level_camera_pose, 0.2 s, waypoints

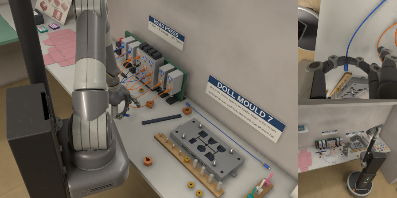R -64 1038 1057, 24 97 -2, 50 -11 86, 0, tips 0 -13 158, 30 97 175, 0 7 160, -30 92 177. Base. Camera 1107, 4 66 75, 100 -6 0
R484760514524597498550489586000t500500500i500500500m500500500r500500500 B500500500

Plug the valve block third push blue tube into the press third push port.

R486751516525597506525488596000t500518488i500495502m500473480r500501499
